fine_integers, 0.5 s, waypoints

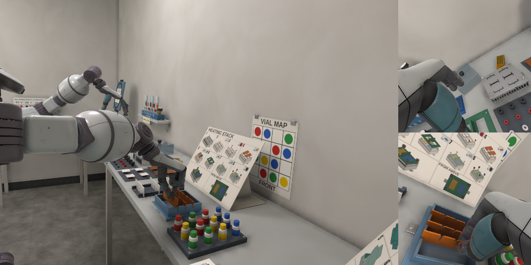R 708 -456 75, 7 -4 -100, 95 -29 7, 0, tips 22 46 154, 25 63 154, 8 56 78. L 716 339 287, 0 0 -100, -100 0 0, 119, tips 22 14 152, 30 -130 154, 6 -130 154. Base. Camera 268 -1270 458, 55 82 -16, 84 -55 5
70838,-45581,7469,24722,18223,464,0,2152,4636,15352,2528,6300,15449,841,5557,7816,71621,33906,28686,22206,-22210,-15,11900,2152,1368,15190,2991,-12963,15359,582,-13013,15448,0,0,0

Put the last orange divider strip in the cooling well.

70872,-45311,6766,24852,18319,747,0,2422,6107,14865,2629,5732,15144,841,5559,7805,71547,33867,28734,22202,-22218,-17,11900,2152,1368,15190,2992,-12963,15359,582,-13013,15448,-13,-19,-1
